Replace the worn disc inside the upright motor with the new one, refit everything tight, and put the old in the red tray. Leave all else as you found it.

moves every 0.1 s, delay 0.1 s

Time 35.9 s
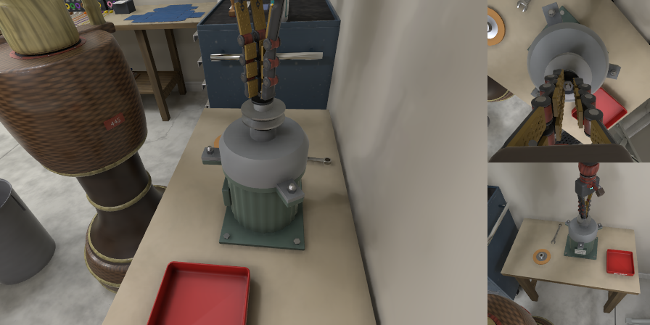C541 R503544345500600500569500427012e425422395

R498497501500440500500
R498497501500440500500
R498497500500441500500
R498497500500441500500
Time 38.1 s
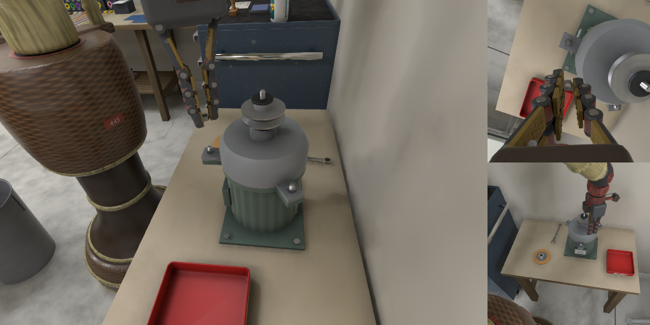C541 R479552338500600500597500525012e414419392

R475558493500530501500
R475558492499529501500
R475557492499529500500
R475557493499529499500
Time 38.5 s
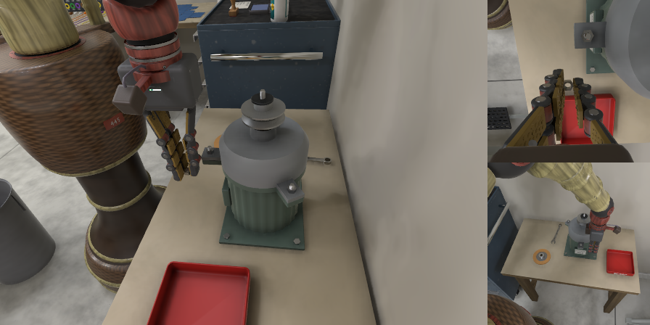C541 R468576334499600501598501481012e417429383

R477557493499528499500
R479555494499525500500
R485547495499518500500
R492537498499509500500
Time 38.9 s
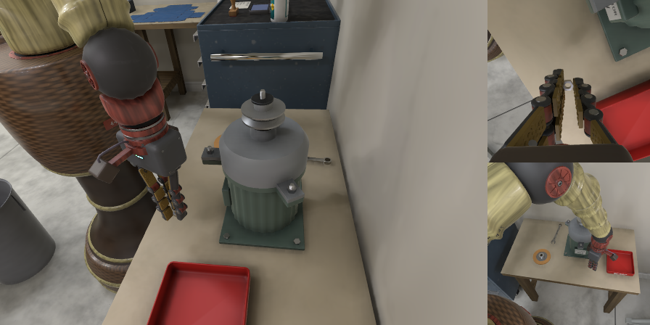C541 R458601331500600500583500444012e420443373

R498524500499503500500
R499514501
R500505501
hold
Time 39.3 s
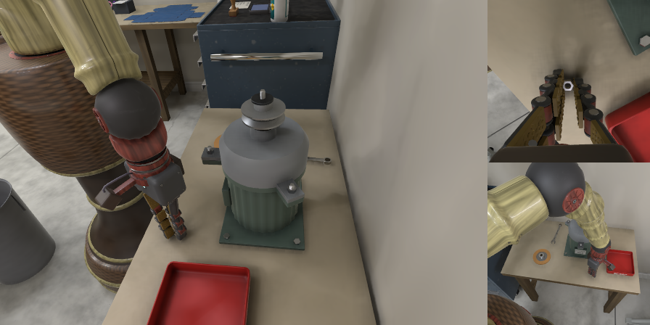C541 R456613330500600500578500437012e423452368

hold
hold
R499499501500500500508
hold
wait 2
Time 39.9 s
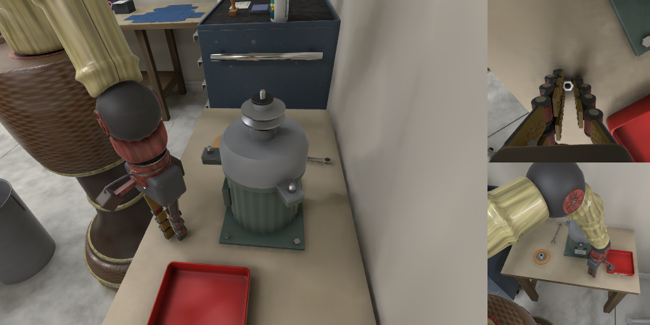C541 R456613330500600500578500437012e423452368

hold
hold
R499500501
hold
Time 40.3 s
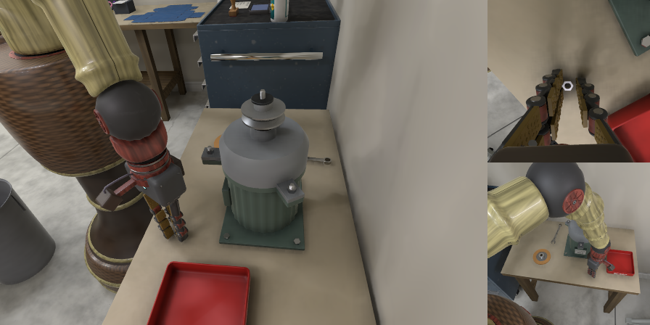C541 R457613330500600500578500437019e423452368

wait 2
R499491501
R501481502500500500526
R506466502
R511455505
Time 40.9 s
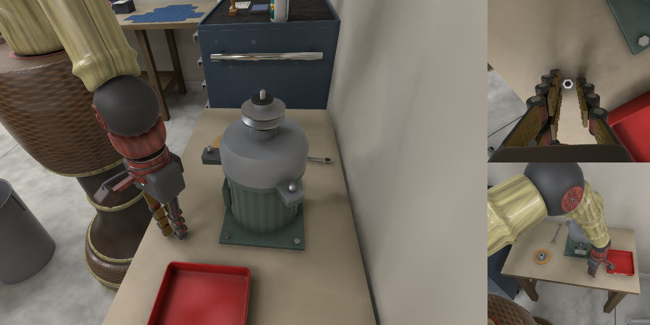C541 R457610330500600500578500437020e422449369

R516446506
R519442507
R520440507
R520439507
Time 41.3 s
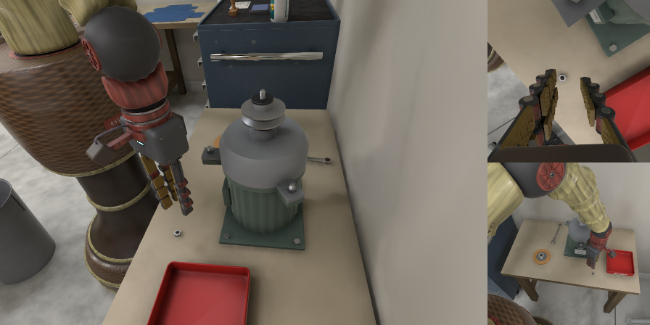C541 R463590333500600499578500437036e419436378

R519439507
R519439507
R519440507
R521441508
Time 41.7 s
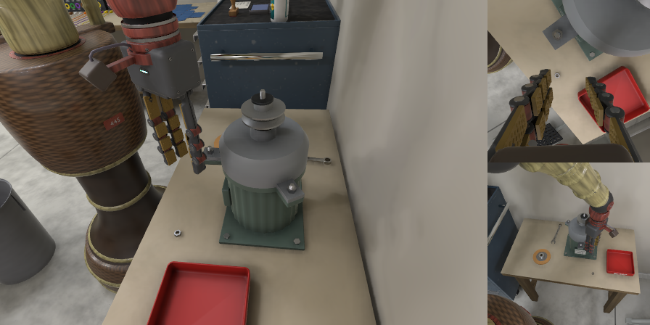C541 R471565335500600499578500437046e415423388

R527444509
R534450512
R544463515
R549477517
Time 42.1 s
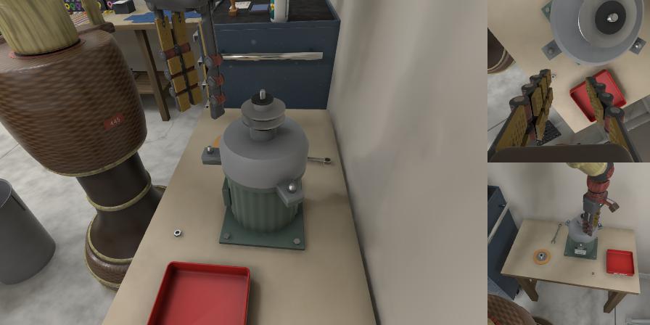C541 R485541340500600499578500437046e415416396

R544493515
R534503511
R518510506
R507512503
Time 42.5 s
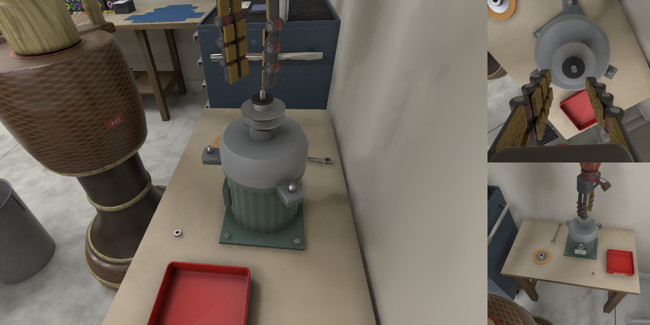C541 R502539345499600500578501437046e424420396

R500508501
R499502500
hold
hold
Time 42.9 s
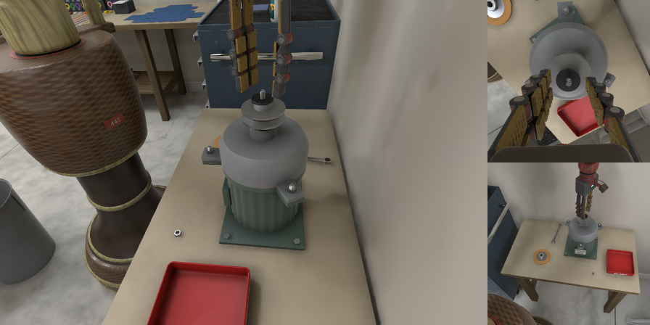C541 R503542346499600500578500437046e425421396

R498503500
R498507500
R498508500
R499506499
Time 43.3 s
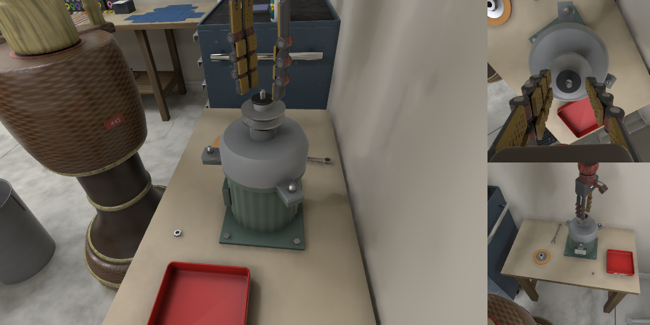C541 R503544346499600500578500437046e425422395

R499503499
hold
R498498500
R498498500500500499484
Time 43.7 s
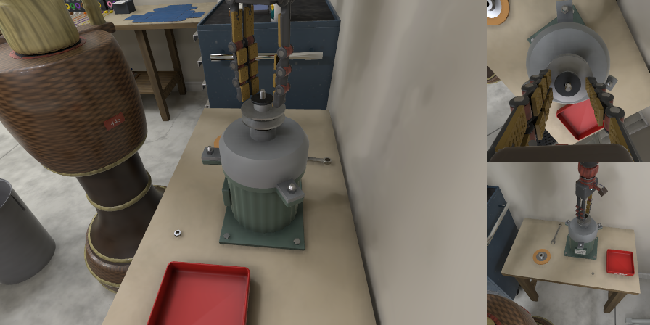C541 R503546346499600500578500437046e426423395

hold
hold
hold
hold
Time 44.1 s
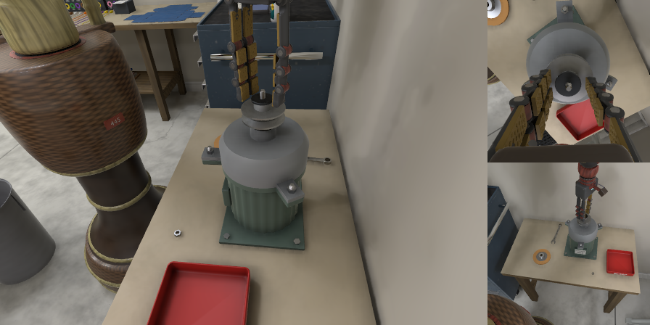C541 R503546346500600500578500437044e426423395

hold
hold
hold
R498498500500500500495
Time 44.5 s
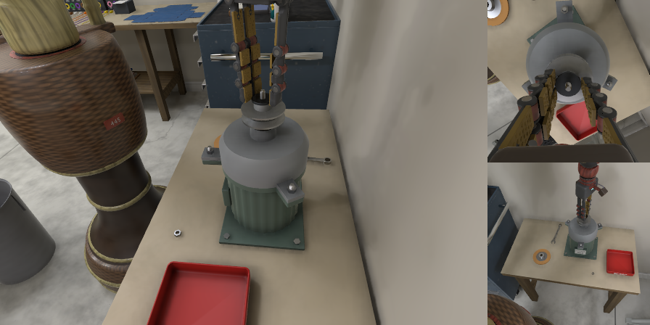C541 R503546346500600500578500437033e426423395

hold
hold
hold
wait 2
R499491500
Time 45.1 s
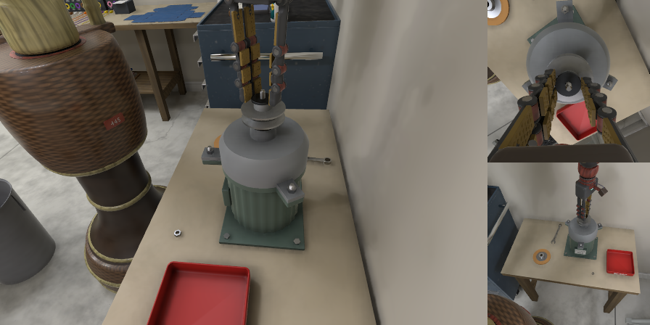C541 R503546346500600500578500437033e426423395

R498484500
R493479500500501500500
R485481500500503500500
R472487499501506500500
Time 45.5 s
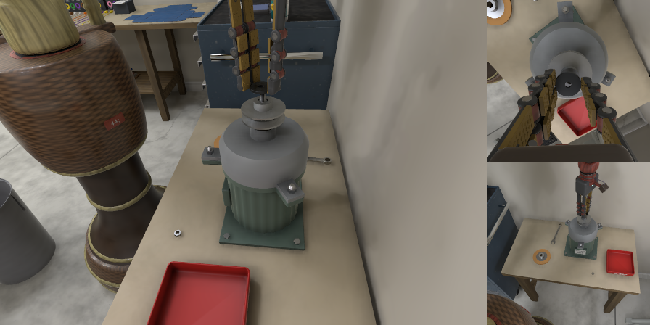C541 R502540346500600499577500437033e424420396

R460495499501508500500
R451504499500511500500
R448511499500513501500
R452523499500514501500
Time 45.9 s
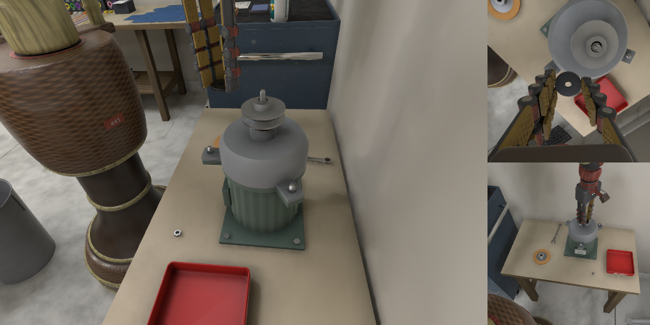C541 R485540346501600500568499427033e414414398

R460534499500514501500
R469543499500513501500
R477548500500512500500
R481550500500512500500
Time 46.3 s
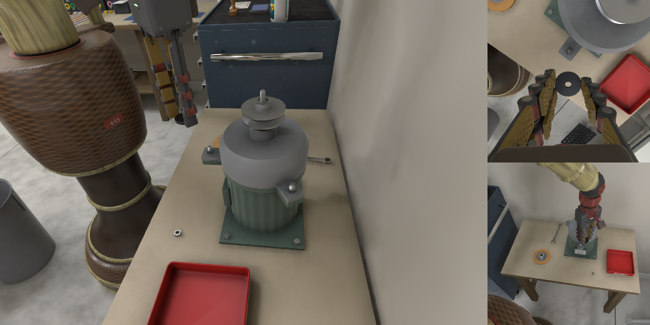C541 R469558345500600500551500414033e410416395

R482550500500512500500
R482550500500512500500
R482551500499512500500
R482550500499512499500
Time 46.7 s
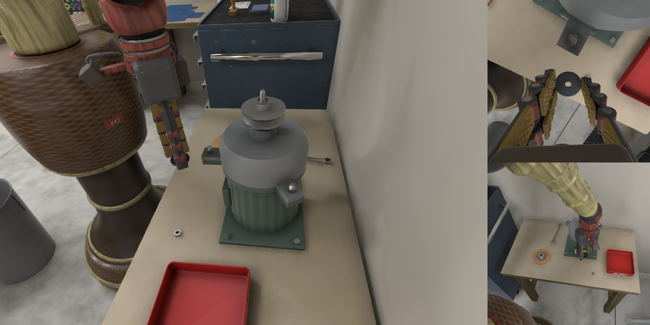C541 R462577345499600501537501407033e414423389

R483550500499511499500
R483550500500511500500
R485549500500510500500
R490543500499507499500
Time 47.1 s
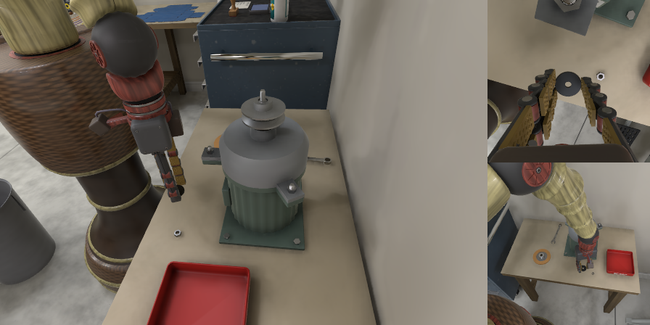C541 R455602345500600501519501402033e420439379

R494535501499504499500
R498522500
R498513501
hold
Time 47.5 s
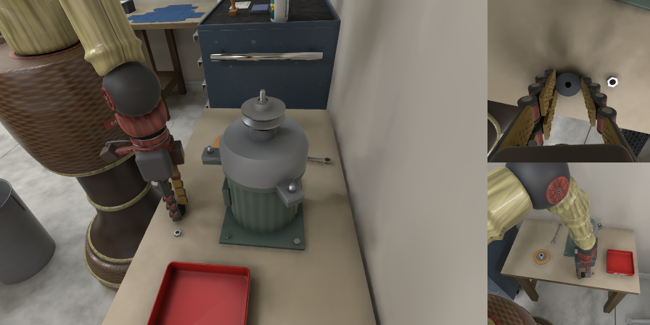C541 R454613345500600500516500401033e423447375

R499501501
hold
hold
R499499500
hold
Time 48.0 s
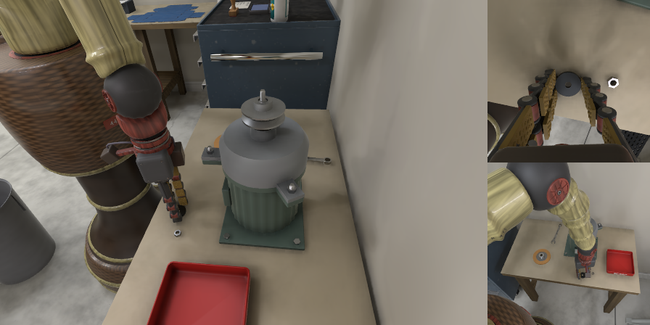C541 R454613345500600500516500401033e423448375

hold
hold
R499498500500500500500
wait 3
R499498501500500500513
hold
hold
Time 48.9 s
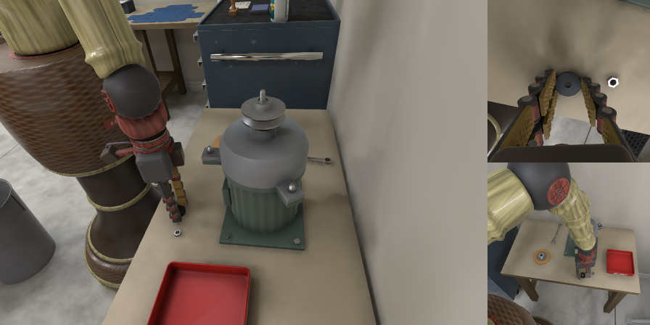C541 R453613345500600500516500401033e423447375

hold
hold
hold
hold
